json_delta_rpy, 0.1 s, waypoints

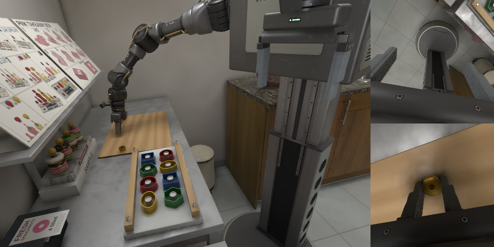R 417 -706 28, 17 -12 -98, -57 -82 0, 28. L 321 138 396, 0 0 -100, 0 -100 0, 110. Base. Camera 681 302 506, -52 -73 -44, -79 61 -8

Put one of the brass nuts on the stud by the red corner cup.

{"right": {"position": {"x": -0.3, "y": 0.0, "z": 11.7}, "rotation": {"roll": 0.2, "pitch": -0.2, "yaw": -0.4}, "grip": 0.20}, "left": {"position": {"x": 0.0, "y": 0.5, "z": 0.0}}, "base": {"forward": -0.1, "left": 0.0, "turn_left": 0.0}}
